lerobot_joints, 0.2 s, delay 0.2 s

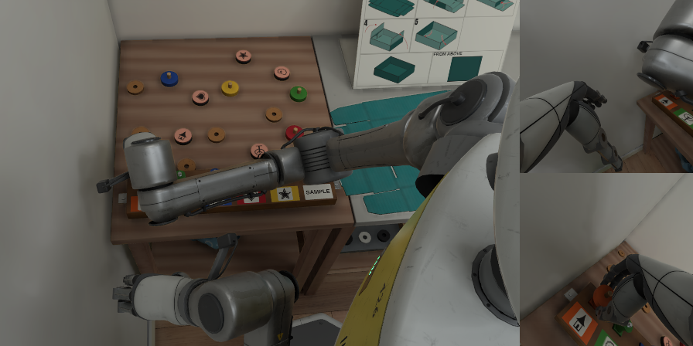R joints 27 17 -45 99 -6 -105 87, 606 -147 847, 0 0 -100, 76 -65 0, 37, tips 14 24 134, 26 77 135, 7 78 135, -11 47 60. L joints 2 7 -57 134 -34 -105 80, 410 47 926, 19 -29 -94, -86 -51 -2, 104, tips 9 10 133, 25 -112 135, 6 -113 135, -11 -113 131. Torso joints 791. Base. Camera 202 209 1718, 19 -48 -86, -88 -47 7
{"right_j1.pos": 27.4, "right_j2.pos": 16.7, "right_j3.pos": -44.7, "right_j4.pos": 99.2, "right_j5.pos": -6.2, "right_j6.pos": -105.0, "right_j7.pos": 86.6, "right_grip.pos": 36, "right_thumb_x.pos": 14.2, "right_thumb_y.pos": 23.6, "right_thumb_z.pos": 133.6, "right_index_x.pos": 26.2, "right_index_y.pos": 76.5, "right_index_z.pos": 135.2, "right_middle_x.pos": 6.5, "right_middle_y.pos": 78.0, "right_middle_z.pos": 134.7, "right_ring_x.pos": -10.7, "right_ring_y.pos": 46.7, "right_ring_z.pos": 60.5, "left_j1.pos": 1.7, "left_j2.pos": 7.0, "left_j3.pos": -56.5, "left_j4.pos": 133.6, "left_j5.pos": -33.7, "left_j6.pos": -104.9, "left_j7.pos": 79.6, "left_grip.pos": 100, "left_thumb_x.pos": 8.8, "left_thumb_y.pos": 9.9, "left_thumb_z.pos": 133.1, "left_index_x.pos": 24.9, "left_index_y.pos": -112.5, "left_index_z.pos": 134.8, "left_middle_x.pos": 6.5, "left_middle_y.pos": -112.6, "left_middle_z.pos": 135.3, "left_ring_x.pos": -11.4, "left_ring_y.pos": -113.3, "left_ring_z.pos": 131.3, "t1.pos": 791.3, "forward.pos": 0.0, "left.pos": 0.0, "turn_left.pos": 0.0}

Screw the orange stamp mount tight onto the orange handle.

{"right_j1.pos": 26.5, "right_j2.pos": 23.2, "right_j3.pos": -46.8, "right_j4.pos": 104.5, "right_j5.pos": -0.9, "right_j6.pos": -95.2, "right_j7.pos": 75.6, "right_grip.pos": 38, "right_thumb_x.pos": 14.2, "right_thumb_y.pos": 22.5, "right_thumb_z.pos": 133.6, "right_index_x.pos": 26.1, "right_index_y.pos": 77.6, "right_index_z.pos": 135.2, "right_middle_x.pos": 6.5, "right_middle_y.pos": 79.1, "right_middle_z.pos": 134.8, "right_ring_x.pos": -10.7, "right_ring_y.pos": 46.0, "right_ring_z.pos": 60.8, "left_j1.pos": 1.7, "left_j2.pos": 6.9, "left_j3.pos": -56.6, "left_j4.pos": 133.5, "left_j5.pos": -33.8, "left_j6.pos": -104.9, "left_j7.pos": 79.7, "left_grip.pos": 100, "left_thumb_x.pos": 8.8, "left_thumb_y.pos": 9.9, "left_thumb_z.pos": 133.1, "left_index_x.pos": 24.9, "left_index_y.pos": -112.5, "left_index_z.pos": 134.8, "left_middle_x.pos": 6.5, "left_middle_y.pos": -112.5, "left_middle_z.pos": 135.3, "left_ring_x.pos": -11.4, "left_ring_y.pos": -113.3, "left_ring_z.pos": 131.3, "t1.pos": 791.3, "forward.pos": 0.0, "left.pos": 0.0, "turn_left.pos": 0.0}
